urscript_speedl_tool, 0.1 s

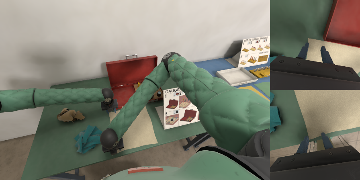R -116 758 175, 0 100 0, 98 0 22, 44. L -175 758 435, 0 100 0, 98 0 22, 42. Base. Head -14 49. Camera 793, 0 76 65, 100 0 0

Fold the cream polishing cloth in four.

speedl(in_tool([-0.002, 0.005, 0.015, 0.00, 0.00, 0.00]), a=5) # right
rq_move(154) # right
speedl(in_tool([0.000, -0.001, 0.012, 0.00, 0.00, 0.00]), a=5) # left
rq_move(159) # left
set_base([0.000, 0.000, 0.00])
set_head([0.00, 0.00])
